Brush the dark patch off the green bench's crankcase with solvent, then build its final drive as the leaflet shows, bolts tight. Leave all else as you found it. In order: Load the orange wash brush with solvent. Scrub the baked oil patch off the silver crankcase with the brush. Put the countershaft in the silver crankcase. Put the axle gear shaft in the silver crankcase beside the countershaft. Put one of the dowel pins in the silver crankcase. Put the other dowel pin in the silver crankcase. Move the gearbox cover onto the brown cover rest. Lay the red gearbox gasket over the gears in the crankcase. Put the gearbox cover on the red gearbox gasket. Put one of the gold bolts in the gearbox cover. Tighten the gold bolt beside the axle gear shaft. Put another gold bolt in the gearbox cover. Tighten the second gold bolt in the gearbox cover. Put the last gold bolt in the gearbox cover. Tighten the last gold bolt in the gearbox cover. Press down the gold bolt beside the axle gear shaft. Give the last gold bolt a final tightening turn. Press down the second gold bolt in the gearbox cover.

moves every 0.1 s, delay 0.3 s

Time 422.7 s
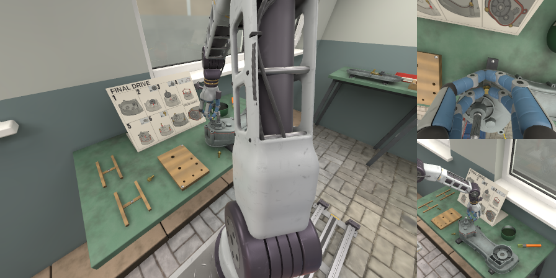C540 R501591402497600503577501564000t518493643i518504643m482511645r482489645e517481321 E461540

R507500501502551497500t500495502i500507503m500499500r500501500
R506500500501548497500t500494501i500509502m500502500r500498500
R504500499501531499500t500494501i500509501m500504500r500496500
Ri500507501r500495501
hold
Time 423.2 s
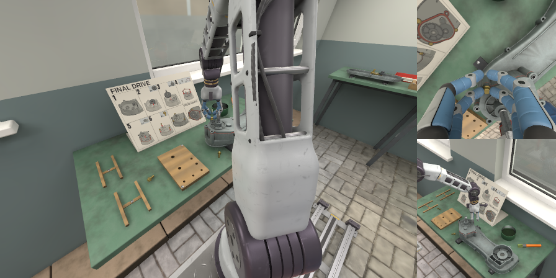C540 R504591403505600505599496484006t518488646i518509646m482513646r482487646e516481320 E461540

Rt500500501i500501500r500498500
Rt500501500
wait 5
R497500501499479501500
R494500501498458502500
R493500500498449502500
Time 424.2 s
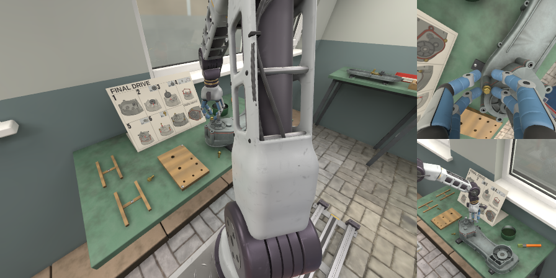C540 R505591403506600504594496466017t518484646i518517646m482517646r482483646e516481321 E461540

R493500499499448502500
R494500497499448503500
R494500496498448503500
R495500495498449502500
R496500494498449502500t500501500i500499500m500499500r500501500
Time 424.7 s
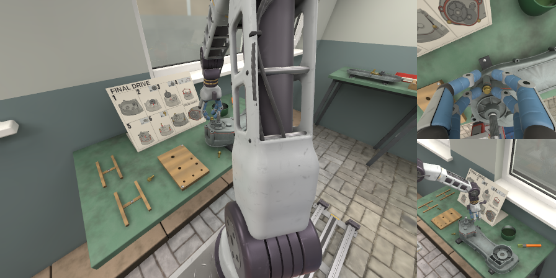C540 R501591403498600504586500551018t518484646i518517646m482517646r482483646e516481320 E461540

R498500494498448503500t500505500i500496500m500496500r500504500
R498501494498451503500
R499501496499470502500t500505500i500496500m500496500r500504500
R500500499500493500500i500496500m500496500r500504500
R501500503501521499500t500501500i500499500m500499500r500501500
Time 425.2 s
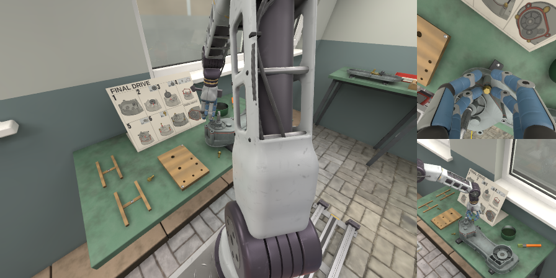C540 R499591400493600497517505598013t518486646i518515646m482515646r482484646e517481321 E461540

R502501506501544498500t500504498i500494497m500493497r500507497
R503501507501555498500t500509496i500487494m500485494r500515494
R504500507502556497500t500512494i500482491m500480490r500520490
R505500505502556497500t500510495i500484492m500480490r500521490
R506500504502556497500t500503498i500494497m500489495r500512495
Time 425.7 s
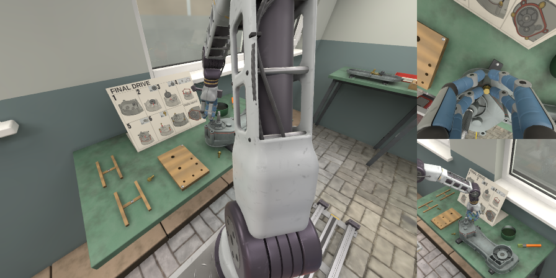C540 R500591401494600500551503586000t518493645i518507644m482512646r482487646e517482321 E461540

R507500502502556497500t500497501i500504501m500498499r500502499
R507500501502556497500t500496501i500505502m500499500
R507500500502557497500t500496501i500506502m500499500r500501500
R507500499502553497500t500493501i500507502m500502500r500498500
R504500499502533498500t500492502i500508502m500504501r500496501
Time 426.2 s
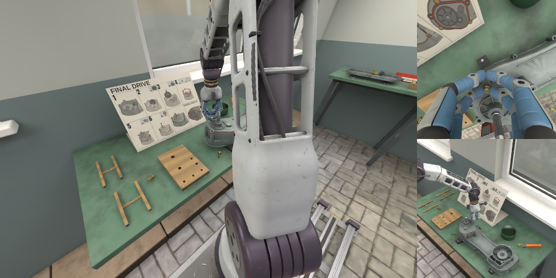C540 R503591403502600504599497510000t518492645i518507644m482512645r482488646e516481321 E461540

R501500499501512500500t500494501r500496501
R500499500500502500500m500503501
R500500500500496500500i500501500
R497500501499476501500m500501500
R494499502498456502500
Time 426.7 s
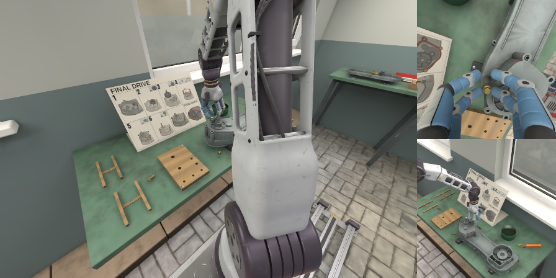C540 R506591403508600504587495451017t518483647i518516647m482516647r482484647e516481321 E461540

R492500501498446503500
R493501499498444503500
R493500498499444503500
R493500497499444503500
R494500495498444503500
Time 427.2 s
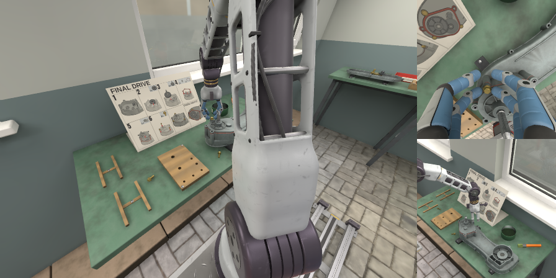C540 R503591403502600504599498513018t518483647i518517647m482517647r482483647e516481321 E461540

R496501494498444502500t500502500i500498500m500498500r500502500
R497500493498444503500t500505500i500495500m500494500r500505500
R498500493498447503500
R499500496499467502500t500505500i500495500m500494500r500505500
R500500499500492500500t500501499i500497499m500496498r500504498
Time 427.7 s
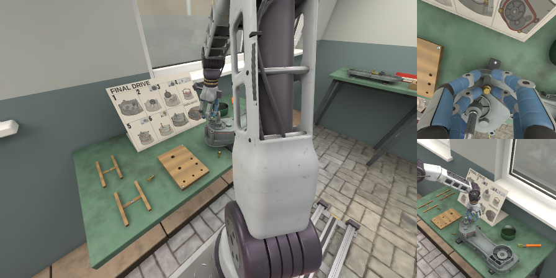C540 R499591400494600498529504596015t518485647i518515647m482516647r482485647e517481321 E461540

R501501503500521499500t500506497i500491496m500489495r500512495
R501501506501544498500t500510495i500484492m500481491r500519491
R503501507502554497500t500512494i500482490m500478488r500522488
R504500506502556497500t500510495i500485492m500477488r500523488
R505500505502556498500t500503499i500495498m500486494r500514494
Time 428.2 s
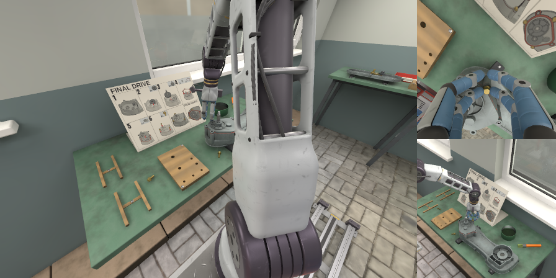C540 R499591400493600497522505597000t518491645i518507644m482512646r482487647e517482322 E461540

R507500505502556497500t500495502i500505502m500499500r500503499
R507500503502557497500i500506502
R507500501502557497500t500496501m500499500r500501500
R507500499502556497500t500497500i500505501m500501500r500499500
R507500498502552497500t500496501i500506502m500503501r500496501
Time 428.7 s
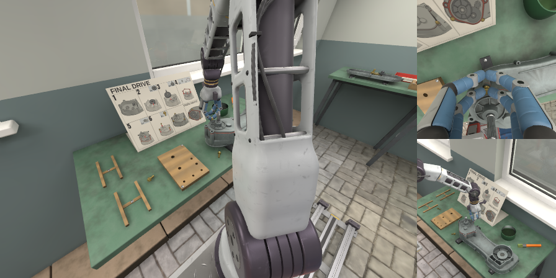C540 R502591403500600504595499530000t518491645i518506644m482510645r482490645e516481321 E461540

R504501498501533498500t500495501i500507502m500505501r500494501
Rm500504500r500495501
R500500501500502500500m500503500
hold
hold
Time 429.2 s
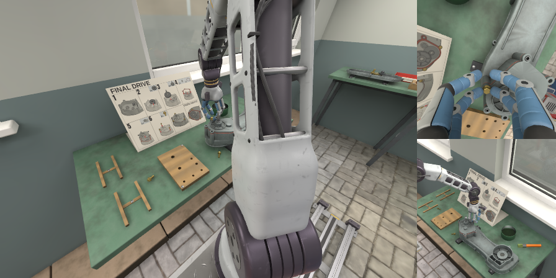C540 R506591403508600503587495451015t518484646i518515646m482515647r482485646e516481321 E461540

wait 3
R497499500500477501500
R494499501499454502500
R493499501498445503500
R493501500498444503500
R493501498498443503500
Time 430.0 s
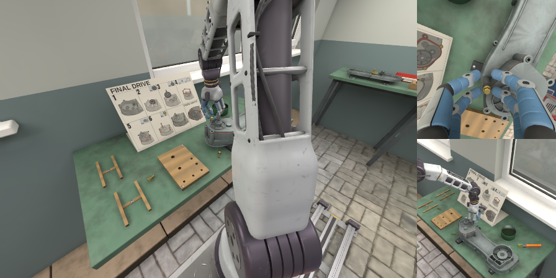C540 R505591403506600505596495472018t518483646i518517647m482517647r482483647e516481320 E461540

R493500497498443503500
R494500495498444503500
R495500494498444503500t500501500i500498500m500498500r500502500
R497501493498444503500t500505500i500495500m500495500r500505500
R498500493498448503500
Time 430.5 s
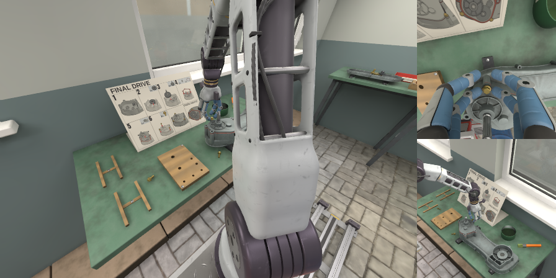C540 R501591402497600503579501561018t518483646i518517647m482517647r482483647e517481321 E461540

R499500496499467502500t500505500i500495500m500495500r500505500
R500500499500491500500t500501500i500497499m500497499r500503499
R501501503501521499500t500505497i500491495m500490495r500511495
R501501506501544498500t500510495i500484492m500482491r500519491
R503501507502554498500t500512494i500482491m500478490r500522489
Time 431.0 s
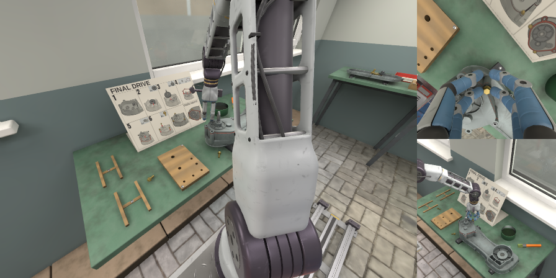C540 R499591399493600495501505600008t518488646i518512647m482514647r482486647e517482322 E461540

R504500506502556497500t500510495i500485492m500478489r500523488
R506500505502557497500t500504498i500495498m500487495r500514494
R506501504502557497500t500496501i500505502m500498499r500503498
R507500503502556498500i500506503m500498500r500503499
R507500501502556498500i500505502
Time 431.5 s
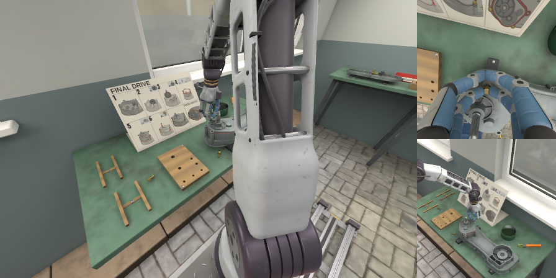C540 R501591402496600502568502574000t518493644i518503643m482511645r482488646e517481321 E461540

R507500500502556497500t500497501i500505501m500498499r500502499
R506500499502552497500t500495501i500506501m500502500r500498500
R504500499501533498500t500494501i500508501m500504500r500496500
R502500499500513499500t500496501m500504500r500495501
Ri500504501
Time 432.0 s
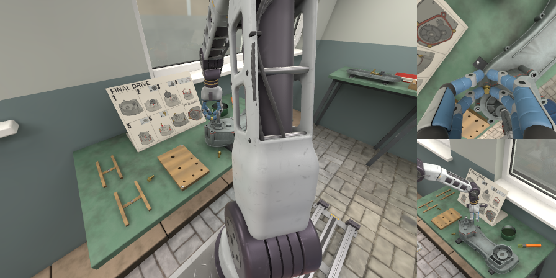C540 R505591403505600504598496478005t518488645i518509645m482513646r482488646e516481321 E461540

R499500500500496500500
R496500501499476501500
R494499502499456502500
R493499501499446503500
R493500499498444503500
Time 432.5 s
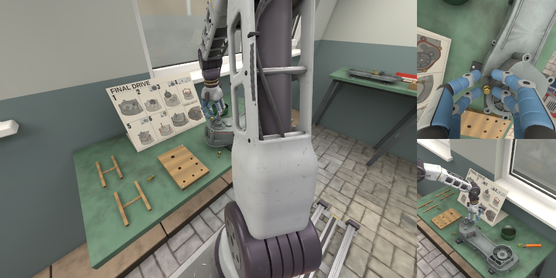C540 R505591403508600504590495456018t518483646i518517647m482517646r482483647e516481321 E461540

R493501498498444503500
R493501497498444503500
R494500495498443503500
R495500494498443503500t500501500i500498500m500499500r500502500
R497500493498444503500t500505500i500495500m500496500r500505500
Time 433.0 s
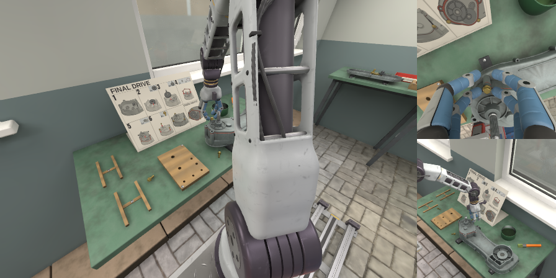C540 R501591403498600503585500552018t518483646i518517647m482517646r482483647e517481321 E461540

R498500493498448502500
R500500496499467501500t500505500i500495500m500496500r500505500
R500501499500492501500t500503500i500496500m500496500r500504500
R501501503501521499500t500501500i500497499m500498500r500503499
R502500506501544498500t500505497i500491496m500491496r500511495
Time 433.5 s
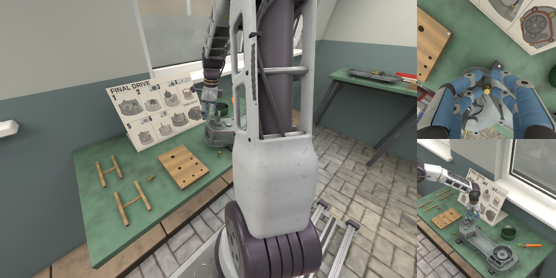C540 R499591399493600496510505599011t518487646i518514647m482515646r482486647e517482322 E461540

R503501507501554498500t500510495i500485492m500483492r500518491
R504501507502556497500t500510495i500485493m500482492r500519491
R505500506502556497500t500506498i500492496m500486494r500516493
R506499504502556497500t500498501i500502501m500496499r500505498
R507499503502557497500t500497501i500504502m500497499r500504499
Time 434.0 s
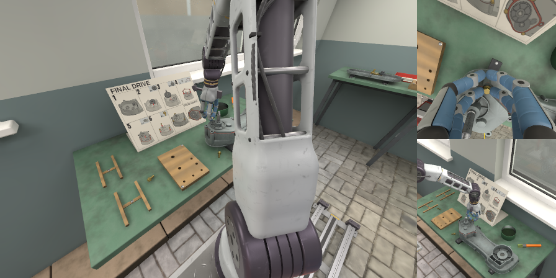C540 R500592401495600500560503580000t518493644i518505643m482512646r482488646e517481321 E461540

R507500501502557497500m500497499
R507500500502556497500t500497501i500504501m500498499r500502499
R507500499502552497500t500495501i500506501m500501500r500498500
R505500499502533498500t500493501i500508501m500503500r500496500
R502500499501512499500i500507501r500496500
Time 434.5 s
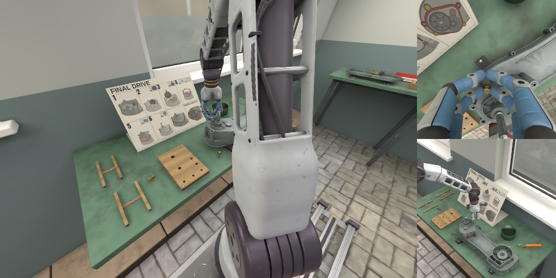C540 R504592403504600504599497488002t518490645i518508645m482514647r482488646e516481321 E461540

Rm500502500r500496500
Rr500498500
hold
hold
hold
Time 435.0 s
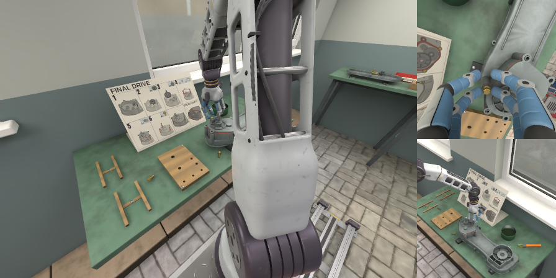C540 R506591403508600504587495451018t518483646i518517646m482517647r482483646e516481321 E461540

hold
R497499501499477501500
R493499502498454502500
R492500501498445503500
R492500499498444503500
R493500498498444503500
R493500497498444503500
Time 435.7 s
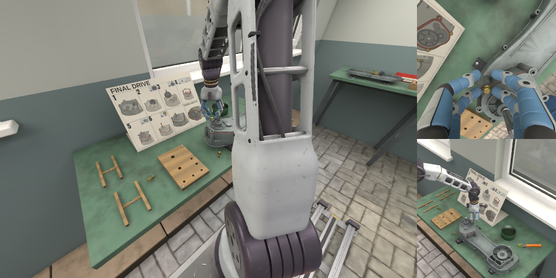C540 R503591403503600505600497503018t518483646i518517646m482517647r482483646e516481321 E461540

R495501495498444503500
R496500494498443503500t500501500i500499500m500498500r500501500
R497500493498443503500t500505500i500495500m500495500r500505500
R498500493498448503500m500495500
R499500496499467502500t500505500i500495500m500495500r500505500
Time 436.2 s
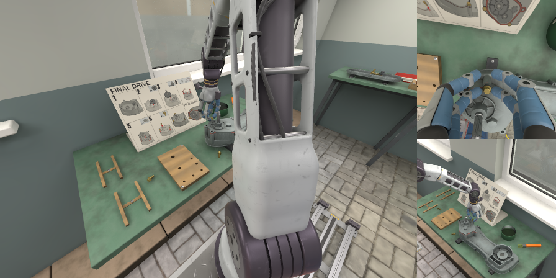C540 R500591401495600500548503588018t518483646i518517646m482517647r482483646e517481321 E461540

R500501499500492500500t500501500i500499500m500498499r500501500
R500501503501521499500t500504498i500494497m500492496r500507497
R501501506501544498500t500508496i500486494m500484493r500516493
R503501506501554498500t500514493i500479489m500477488r500523488
R504500506502556497500m500477489r500523489
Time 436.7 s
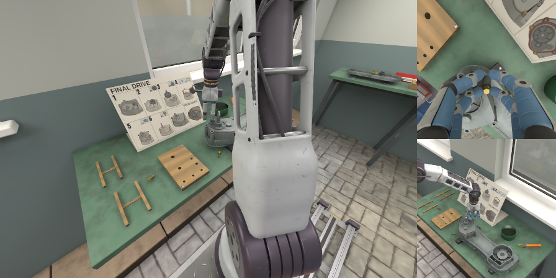C540 R499591399493600496506505600007t518489646i518512646m482513647r482486647e517482322 E461540

R506500505502557497500t500504498i500494497m500486494r500513494
R507500504502556497500t500496501i500505502m500498500r500502499
R507500503502556498500t500495501i500506502m500499500
R507500501502556497500
R507500499502556497500t500497501i500505501m500501500r500500501
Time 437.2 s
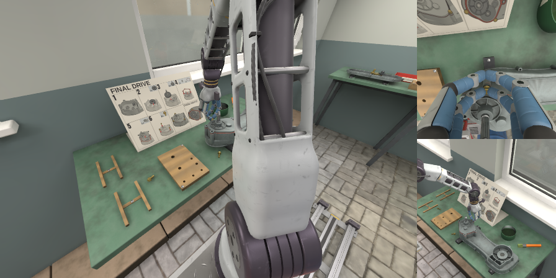C540 R502592403498600503587500549000t518493644i518505643m482509645r482490645e516481321 E461540

R507500498502553497500t500496502i500506502m500504501r500497501
R504500499501533498500t500494502i500507502m500505501r500495501
R501500500501512499500t500496501m500505500
Rm500504500
R500500500500496500500m500502500
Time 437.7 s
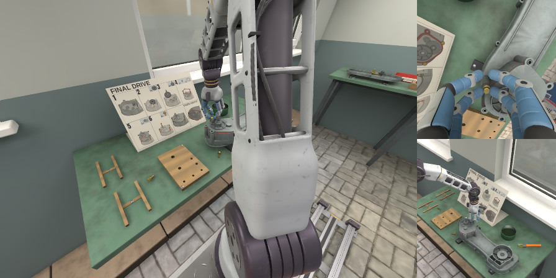C540 R506591403508600503588495452013t518485646i518514646m482514647r482486646e516481321 E461540

R497500501499477501500
R494500502498456502500
R493500501498446503500
R493500500498444503500
R493500498498444503500
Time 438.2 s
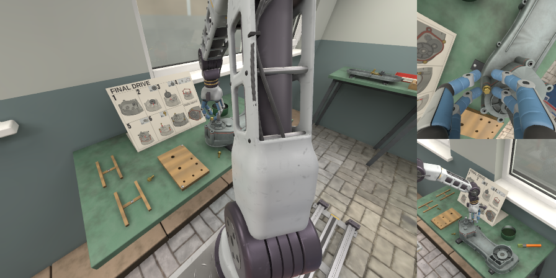C540 R505591403506600505596495472017t518483647i518517647m482517647r482483647e516481321 E461540

R493500497498444503500
R494500495498444503500
R495500494498444503500t500502500i500498500m500498500r500502500
R497501493498443503500t500505500i500495500m500495500r500505500
R498500493498447503500t500505500
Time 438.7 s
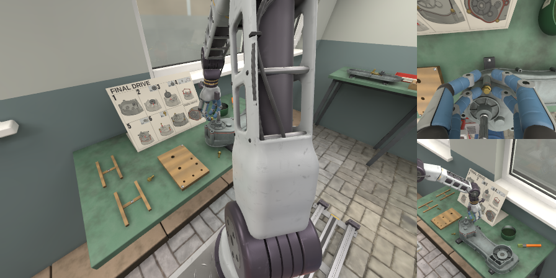C540 R501591402496600502573501569017t518483647i518517647m482517647r482483647e516481321 E461540

R499500496499467502500t500505500i500495500m500495500r500505500
R500500499500492500500t500501499i500497499m500497499r500503499
R501501503501521499500t500505497i500491496m500490496r500510495
R501501506501544498500t500510495i500485492m500484492r500517492
R503500507502555498500t500512494i500483491m500481490r500520490
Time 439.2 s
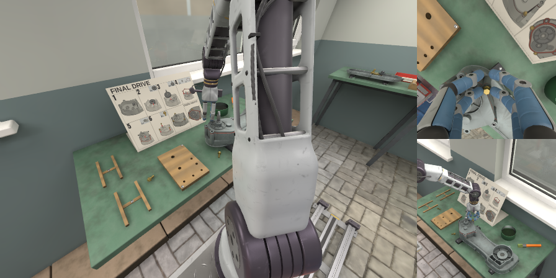C540 R499591399493600495500505600007t518489647i518512647m482513647r482486647e517482322 E461540

R504500506502556497500t500511495i500485492m500479489r500521489
R505500505502556497500t500504498i500494497m500488494r500513494
R506500504502556497500t500496501i500504501m500498499r500502499
R507499503502556497500i500505501
R507499501502556497500i500504501
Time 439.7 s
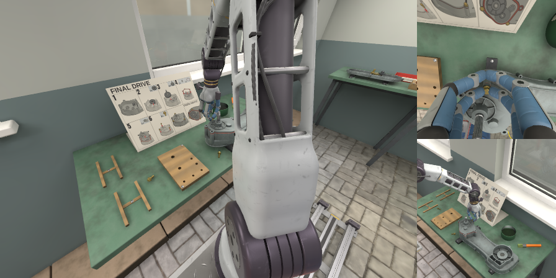C540 R501592402497600503581501558000t518494644i518505643m482509645r482491644e516481321 E461540

R508500499502557497500t500497501i500504501m500501500r500500501
R507500498502553498500t500495502i500506502m500503501r500497501
R504500499501533498500t500493501i500508502m500505501r500495501
R501500500501512499500t500495501i500506502
Rm500503500r500497500
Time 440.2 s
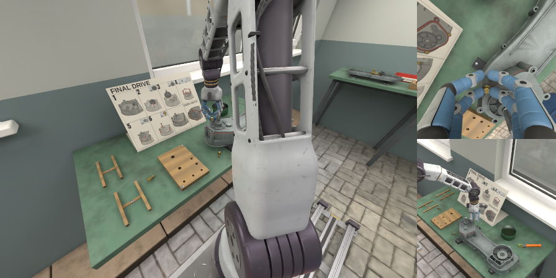C540 R505591403506600504595496469005t518489645i518510644m482512645r482488646e516481321 E461540

R501500500500500500500m500501500
hold
R500500500
hold
hold
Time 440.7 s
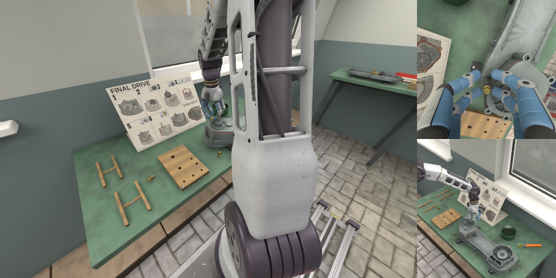C540 R506592403508600504587495450018t518483646i518517647m482517646r482483646e516481321 E461540

hold
R497499501499479501500
R495499501499458502500
R494500501499450502500
R493500500498450502500
R493501499498450503500
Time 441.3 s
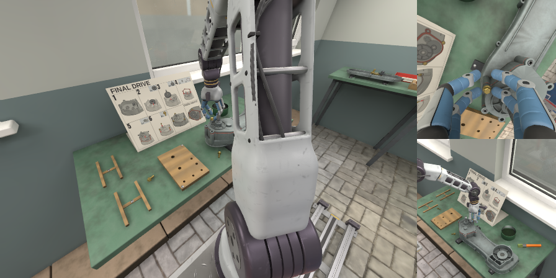C540 R505591403505600505598496479018t518483646i518517647m482517646r482483646e516481321 E461540

R494500498498449503500
R494500496498449502500
R495500495498450502500t500501500i500498500m500499500r500501500
R496500494498450503500t500505500i500495500m500496500r500504500
R497501495499453503500i500495500
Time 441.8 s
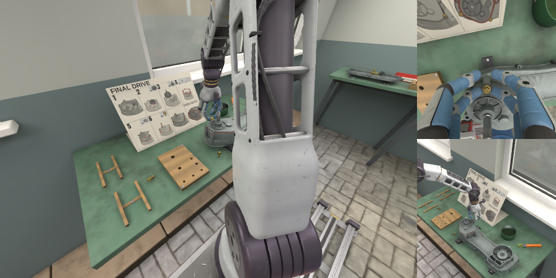C540 R501591403497600503581500559018t518483646i518517647m482517646r482483646e516481321 E461540

R498501496499470502500t500505500i500495500m500496500r500505500
R500501499499492500500t500503500m500496500r500505500
R502500503500519499500t500503499i500495498m500495498r500505498
R503500505501540498500t500509496i500486494m500485494r500514494
R504500505502549498500t500514493i500480490m500480490r500520490
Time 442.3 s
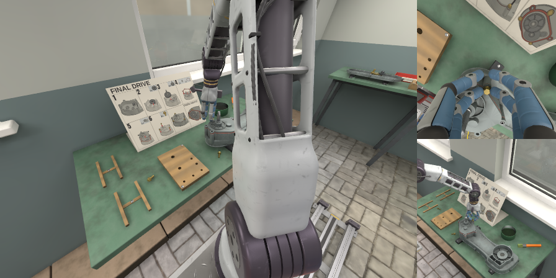C540 R499592400494600497522504597006t518489646i518511647m482514647r482487647e517482322 E461540

R504500505502551498500t500511495i500485492m500483492r500518492
R505500504502551497500t500503499i500495498m500492497r500508497
R506500503502550497500t500499501i500501501m500497500r500503500
R506500502502550498500t500499500m500497499r500503499
R507500501502550498500t500499500i500501500m500497499r500502499
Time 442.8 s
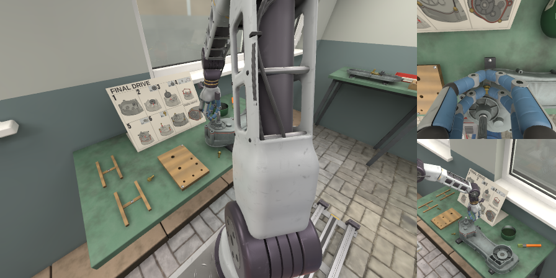C540 R502592403498600503588500548000t518493645i518505644m482510645r482491646e516481321 E461540

R506500499502551497500t500498500i500503500m500498499r500501499
R506500499502547497500t500494501i500507501m500502500r500496500
R503500499501530498500t500492501i500510502m500505500r500494501
Rr500493501
R500500500m500504500
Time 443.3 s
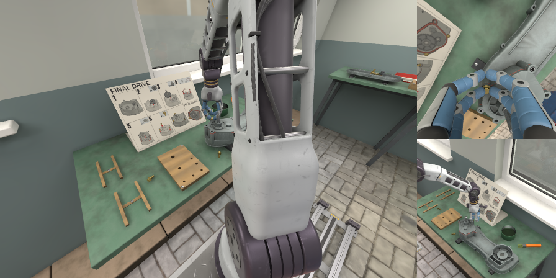C540 R505591403506600504594495467001t518491645i518507645m482512646r482490646e516481321 E461540

Rm500501500r500498500
hold
Ri500501500
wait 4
R497500501499479501500
R495500502499458502500
R494500501498450503500
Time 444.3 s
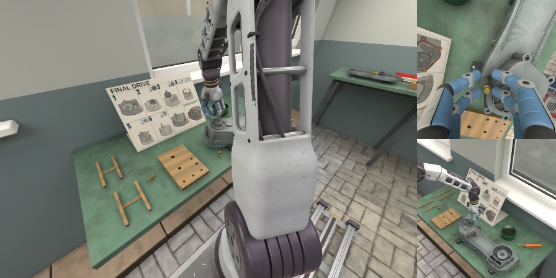C540 R506591403508600504587494451018t518483646i518517647m482517646r482483647e516481321 E461540

R493500499498450503500
R493501499498450503500
R494501498499453502500t500501500i500498500m500499500r500502500
R496501499499470501500t500505500i500494500m500495500r500505500
R498500499500489501500
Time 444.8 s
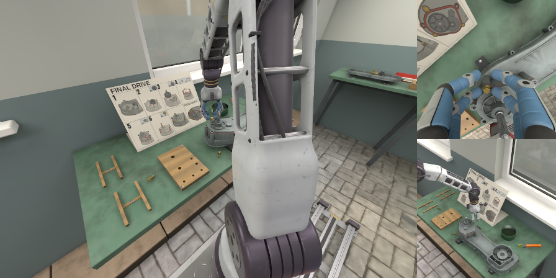C540 R503591403502600504599498516018t518483646i518517647m482517646r482483647e516481321 E461540

Rt500505500i500495500m500495500r500505500
R500499500500500500500t500501500i500498499m500498499r500502499
R500500500t500502499i500496498m500495498r500504498
R500500500500502500500r500504498
R502500501500512500500t500503499i500495498m500494498r500506498
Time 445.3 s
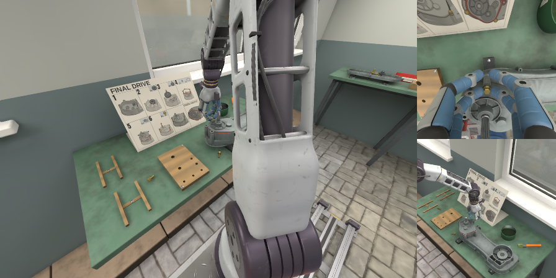C540 R501592402497600503581500558008t518488646i518512647m482514647r482487647e516481321 E461540

R503500501501523499500i500497499
R504500501501528498500
R504500501501529498500i500499500
R504500501501529499500
R504500500501529499500
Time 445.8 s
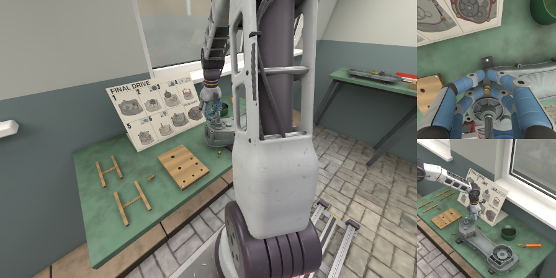C540 R502592403499600504592499538000t518491645i518506645m482513646r482488646e516481321 E461540

R504500500501529499500
R503500500501527498500
R502500500500517499500
R501500500500506500500
Rt500498500i500502500m500496498r500502499
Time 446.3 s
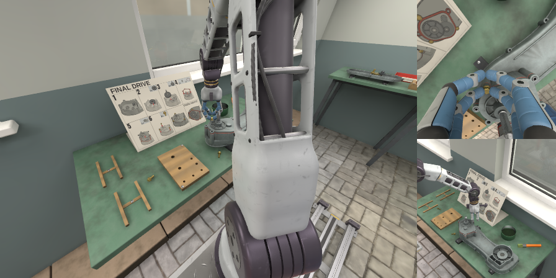C540 R504592403504600505599496485000t518491645i518506645m482513646r482488646e516481321 E461540

Rt500495501i500507502m500501500r500498500
Rt500492501i500510502m500504500r500495500
Rr500495500
Rm500503500
Ri500503500
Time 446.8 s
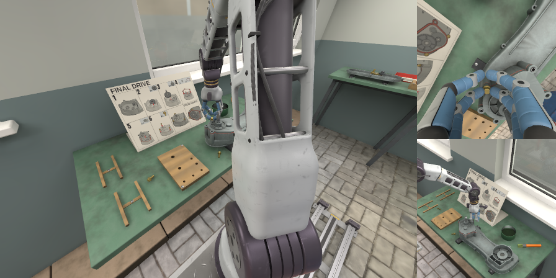C540 R505592403505600504597496475006t518488646i518510646m482514646r482487646e516481321 E461540

hold
Ri500501500
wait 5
R497499500499479501500
R494499500499458502500
R493500499499450502500
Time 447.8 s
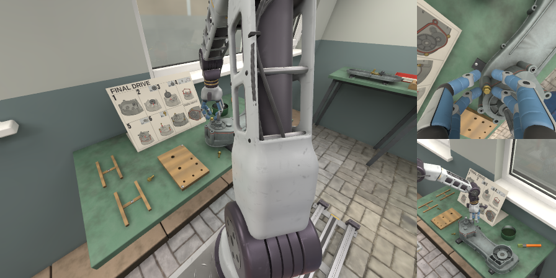C540 R505592403505600504597496475018t518483646i518517647m482517647r482483646e516481321 E461540

R493501498498450502500
R494501497498449502500
R495501497499452503500t500501500i500498500m500498500r500501500
R497500497499470502500t500505500i500495500m500495500r500504500
hold
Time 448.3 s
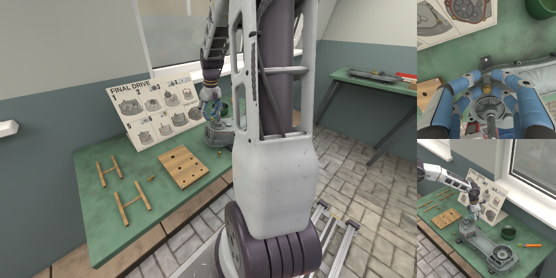C540 R501592402498600503581500558018t518483646i518517647m482517647r482483646e516481321 E461540

R500500500500498500500t500505500i500495500m500495500r500504500
Rt500503500i500496500m500499500r500504500
Rt500501500i500498499m500497499r500501500
Rt500502499i500496498m500495498r500504499
Rr500504498
